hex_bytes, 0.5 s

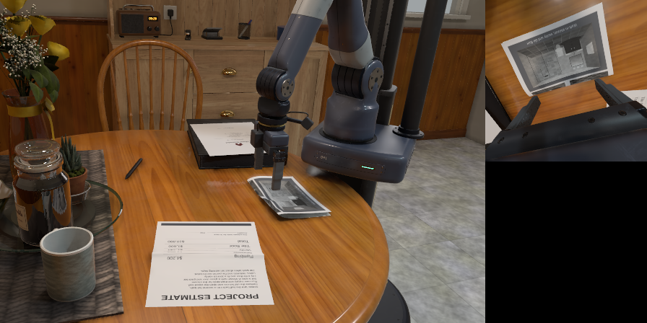R 88 448 997, 0 100 0, 31 0 -95, 110. Camera 517, 2 39 92, 100 -6 0

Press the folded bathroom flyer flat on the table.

8DE7FD44B8008007FF000
